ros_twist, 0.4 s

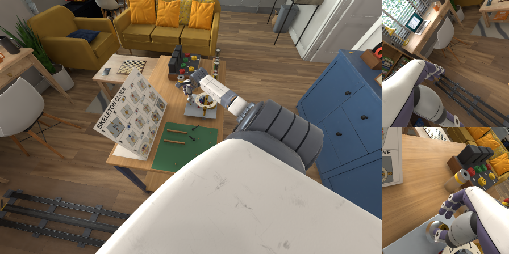R 533 -584 104, 0 0 -100, 88 -48 0, 27, tips 17 23 125, 24 65 125, 6 65 125, -10 40 66, -21 39 60. L 540 151 492, 0 0 -100, -100 0 0, 96, tips 15 12 123, 21 -106 124, 4 -106 125, -13 -107 122, -28 -104 102. Base. Head -52 55. Camera 95 -56 738, 36 -45 -82, -78 -62 0

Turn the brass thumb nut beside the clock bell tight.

right_twist: {linear: {x: 0.036, y: -0.035, z: 0.000}, angular: {x: 0.00, y: 0.00, z: 0.00}}
right_gripper: {position: 0.022}
right_thumb: {thumb_x: -0.003, thumb_y: 0.013, thumb_z: -0.001}
right_index: {index_x: 0.000, index_y: 0.000, index_z: 0.000}
right_middle: {middle_x: 0.000, middle_y: 0.000, middle_z: 0.000}
right_ring: {ring_x: 0.000, ring_y: 0.000, ring_z: 0.000}
right_little: {little_x: 0.000, little_y: 0.000, little_z: 0.000}
left_twist: {linear: {x: 0.000, y: 0.000, z: 0.000}, angular: {x: 0.00, y: 0.00, z: 0.00}}
left_gripper: {position: 0.096}
left_thumb: {thumb_x: 0.000, thumb_y: 0.000, thumb_z: 0.000}
left_index: {index_x: 0.000, index_y: 0.000, index_z: 0.000}
left_middle: {middle_x: 0.000, middle_y: 0.000, middle_z: 0.000}
left_ring: {ring_x: 0.000, ring_y: 0.000, ring_z: 0.000}
left_little: {little_x: 0.000, little_y: 0.000, little_z: 0.000}
cmd_vel: {linear: {x: 0.000, y: 0.000}, angular: {z: 0.000}}
head: {pan: 0.00, tilt: 0.00}
